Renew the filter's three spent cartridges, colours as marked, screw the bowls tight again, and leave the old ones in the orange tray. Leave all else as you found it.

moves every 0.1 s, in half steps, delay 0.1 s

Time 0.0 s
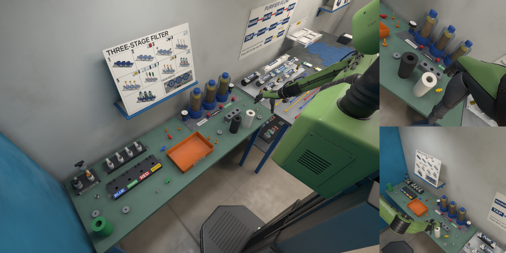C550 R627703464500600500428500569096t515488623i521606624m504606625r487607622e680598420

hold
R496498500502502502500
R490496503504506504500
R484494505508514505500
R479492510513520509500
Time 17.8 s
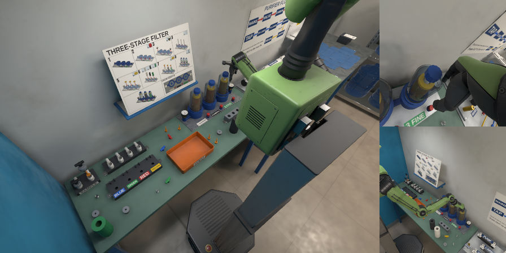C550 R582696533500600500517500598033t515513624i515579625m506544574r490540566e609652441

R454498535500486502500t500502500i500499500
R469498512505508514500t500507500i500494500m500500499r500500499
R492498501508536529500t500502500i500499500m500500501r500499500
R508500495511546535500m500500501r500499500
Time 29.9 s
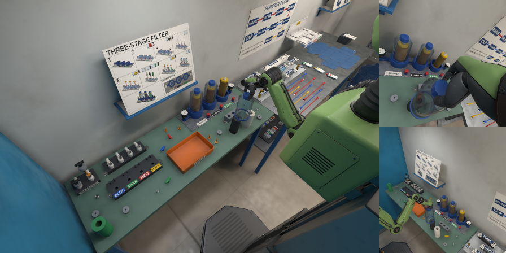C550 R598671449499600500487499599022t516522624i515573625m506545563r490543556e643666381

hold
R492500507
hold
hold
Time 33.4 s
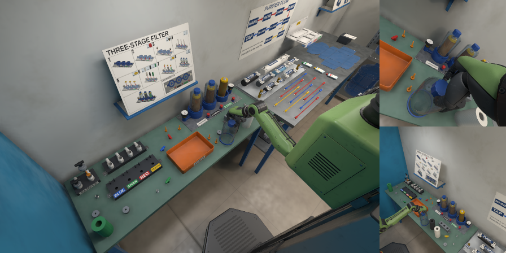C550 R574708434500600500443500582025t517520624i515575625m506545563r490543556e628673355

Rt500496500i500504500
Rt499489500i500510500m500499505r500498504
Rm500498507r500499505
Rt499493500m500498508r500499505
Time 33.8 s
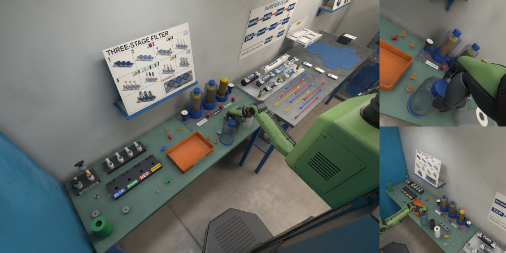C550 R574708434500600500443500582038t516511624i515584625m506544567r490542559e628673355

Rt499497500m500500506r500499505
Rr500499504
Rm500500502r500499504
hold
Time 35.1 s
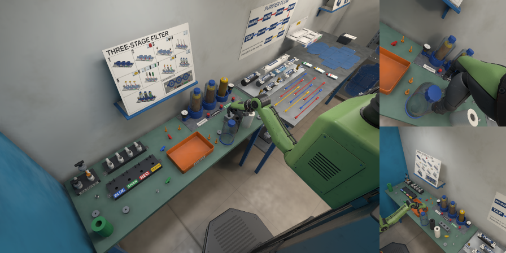C550 R574695434500600500443500582042t515508624i515585625m506544574r490540566e626672358

hold
R500500500
hold
hold
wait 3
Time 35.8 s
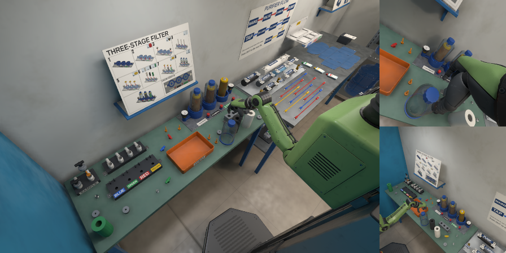C550 R574694434500600500443500582042t515508624i515586625m506544574r490540566e626672358

hold
Ri500501500m500500501
Rt500495501i502506501m499501512
Rt500488501i505513501m498513534
Rt500483499i506516499m499544546
Rt500486498i507513498m501557536
Rt500492498i504507498m502540515
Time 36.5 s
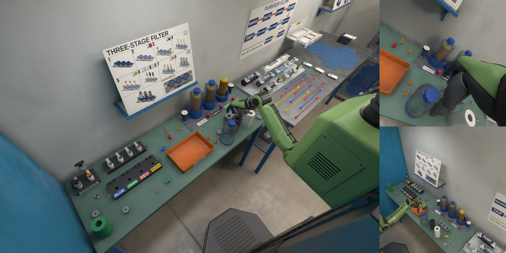C550 R574694434500600500443500582077t515493625i520601625m504570619r490540566e626672358

Rm502524502
hold
hold
B503500499
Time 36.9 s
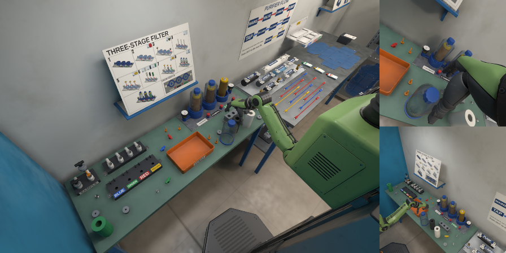C550 R574694434500600500443500582096t515488623i523606624m507605626r490540566e626672358

B513500497
R498502502 B528500494
B542500494
B552500494
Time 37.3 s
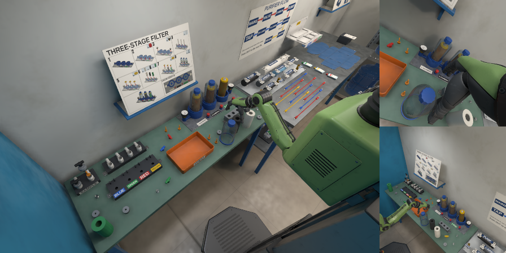C550 R575693441499600501445499584096t515488623i523606624m507606626r490540566e622672366

B559500490
B562500488
B561500488
B557501488
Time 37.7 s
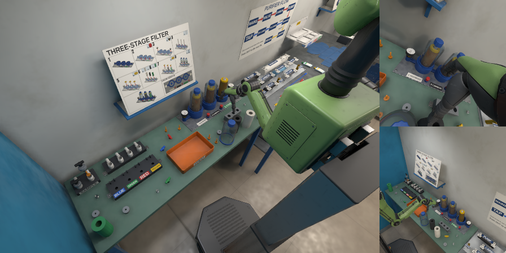C550 R567694465500600500449500586096t515488623i523606624m507606626r490540566e612672388

B549501489
B537501490
B523501493
B510501497
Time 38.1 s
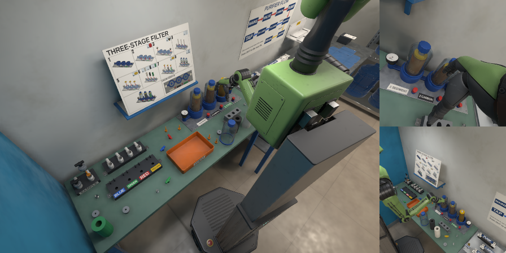C550 R562695484500600499451500587096t515488623i523606624m507606626r490540566e606672402

hold
hold
hold
hold
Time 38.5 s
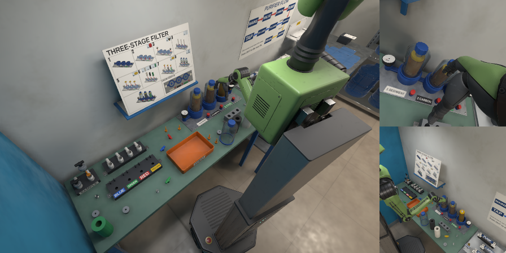C550 R562694483500600500451500587096t515488623i523606624m507606626r490540566e606672403

hold
hold
hold
hold
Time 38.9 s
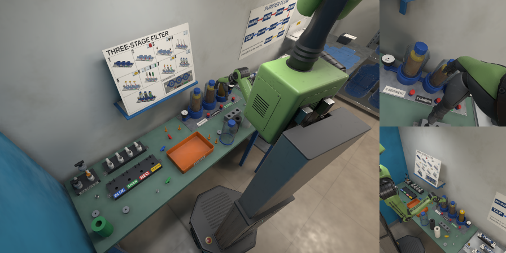C550 R562694484500600500451500587096t515488623i523606624m507606626r490540566e606672403

hold
R500500506i500499501 B500500500
R506502526500506500500t500509501i500486501m500491499
R512502549500512500500t500511501i500484501m500489499
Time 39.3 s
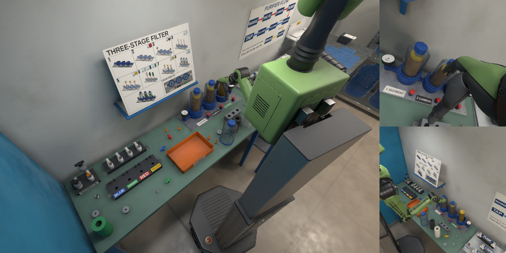C550 R562694485500600500452500588096t515488623i523605624m507606626r490540566e606672404

R520504575500518500500t500513501m500489500
R523504595500522500500t500505500
R526504602500524500500t500505500m500494500
R526504604500522500500t500507500i500496500r500500499
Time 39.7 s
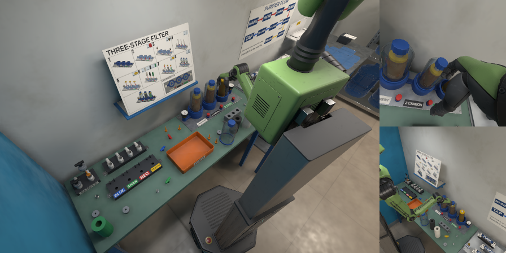C550 R566695501500600500465500594075t515501624i523590625m507593625r490540566e608667419

R528504602502520500500t500502500i501500500m500498500r500499500
R528502602502518500500i500501500
R528506602502518500500
R525510596500514500500
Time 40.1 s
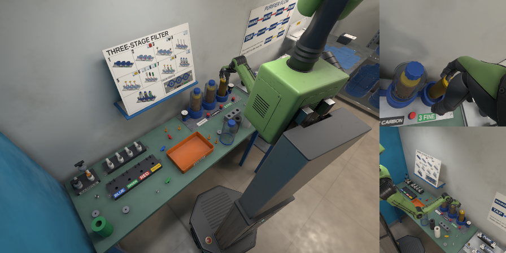C550 R572696523500600500479500598070t515504624i524589625m507590625r490540566e608659436

R522524577500510500500r500501500
R514538553502506500500
R510554527502500500500
R505560508
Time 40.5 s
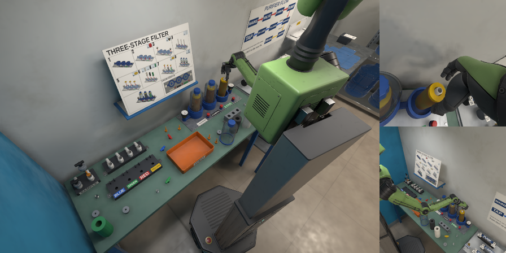C550 R575702537500600499485501599071t515504624i523590625m507590625r490540566e606650445

R502558500
R500548498502498500500
R500526500
hold
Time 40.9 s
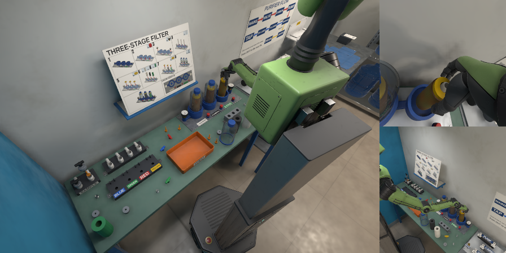C550 R576713538500600500483500599071t515504624i523590625m507590625r490540566e605649446

R500500500500500500500
R500500498t500504500i500495500m500496500
Rt500512500i500487500m500488500
Rt500512500i500487500m500488500
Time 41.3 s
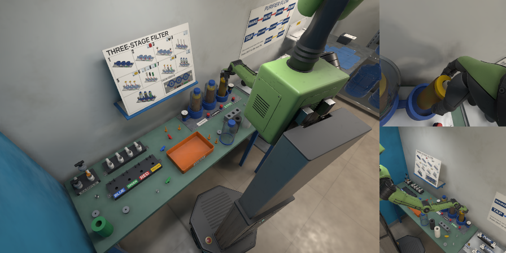C550 R576713538500600500483500599061t515508624i523584625m507585625r490540566e605649446

Rt500511500i500494500m500489500
Rt500499500i501500500m499500500
Rt501510499i500495500m500496499r500500499
Rt501521497i499490499m500491498r500500497
Rt502529494i498485498m500486496
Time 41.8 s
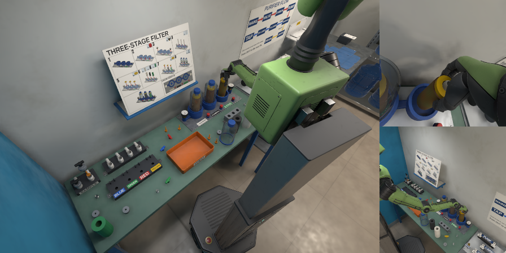C550 R576713538500600500483500599050t515514624i524579625m506579625r490541565e605649446

Rr500500497
Rt502529493i498483497m499484496r500500497
hold
Rm500484496r500500497
hold
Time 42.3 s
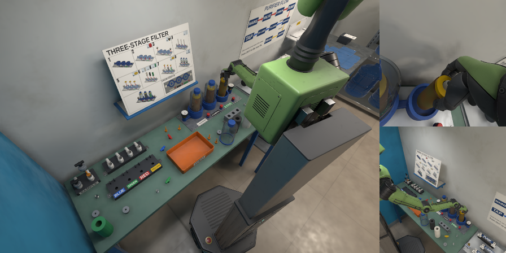C550 R576713538500600500483500599049t515514624i524578625m506578625r490541560e605649446

R500496500r500501497
R500482500
R500464500500502500500
R500450500m500485496r500501498
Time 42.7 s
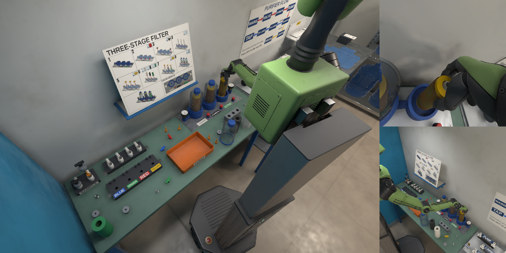C550 R576710538500600500484500599049t515514624i524578625m506578625r490542558e606650446

R500440500500502500500
R500418500500504500500
R500396500500504500500
R500386500500504500500
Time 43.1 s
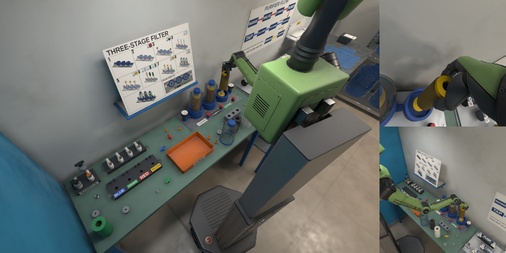C550 R576694538500600500486500599049t515514624i524578625m506578625r490542556e607651445

R498386498500504500500
R500404494
R501430484
R505468458
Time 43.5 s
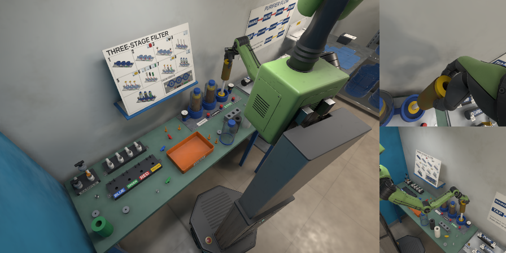C550 R576674536500600501488499599049t515514624i524578625m506578625r490542556e607648448

R511504431
R513532409
R515544401498498500500
R514554397498494500500
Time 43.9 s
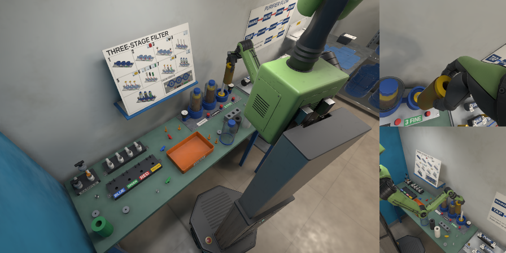C550 R579678519500600500488500599049t515514624i524578625m506578625r490542556e613660435

R513556399500492500500
R513558399500492500500
R513558401498490500500
R513558401498490500500
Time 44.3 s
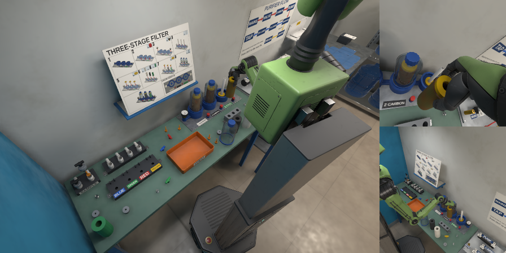C550 R582690498500600500482500598049t515514624i524578625m506578625r490542556e621670415

R511556405498488500500
R510546419500490500500
R508534439500492500500
R502518468
